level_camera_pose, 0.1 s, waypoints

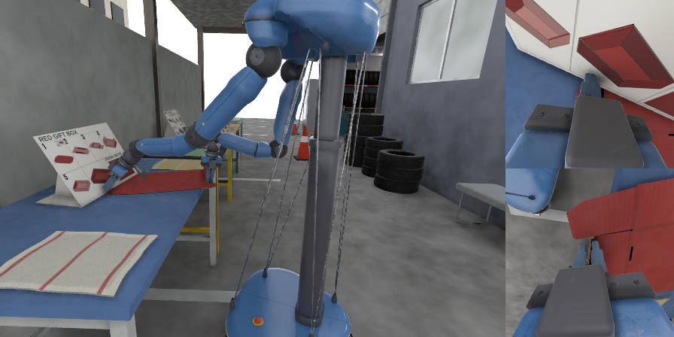R -207 413 1295, -11 99 -3, -94 -11 -34, 11. L -623 398 1111, -63 77 -10, -17 -1 99, 0. Base. Camera 1232, 1 26 97, 100 -3 0
R448603574489599497406489466011 L344600528437577490483499599000 B500500500

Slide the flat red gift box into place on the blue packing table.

R451605575496600498407496464005 L342601526437577489482500598000 B501500500
